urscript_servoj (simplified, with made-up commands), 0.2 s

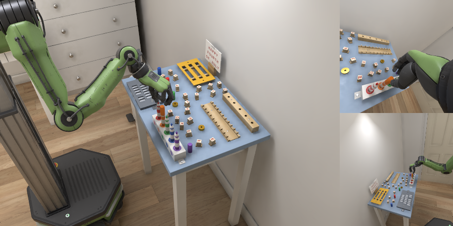R joints 2 30 123 -98 52, 447 -342 173, 2 -2 -100, 70 -71 3, 24, tips 15 27 124, 24 66 125, 6 67 125, -10 41 60. Torso joints 777. Base. Camera 112 -1147 927, 30 66 -69, 89 -45 -4
servoj([0.0282, 0.5159, 2.1433, -1.7149, 0.9041])
rq_move(191)
set_thumb([0.015, 0.027, 0.124])
set_index([0.024, 0.066, 0.125])
set_middle([0.006, 0.067, 0.125])
set_ring([-0.010, 0.041, 0.060])
set_torso([0.777])
set_base([0.000, 0.000, 0.0000])

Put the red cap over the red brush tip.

servoj([0.0307, 0.5219, 2.1532, -1.7236, 0.9059])
rq_move(187)
set_thumb([0.015, 0.026, 0.124])
set_index([0.024, 0.067, 0.125])
set_middle([0.007, 0.067, 0.125])
set_ring([-0.010, 0.040, 0.065])
set_base([0.000, 0.000, 0.0001])
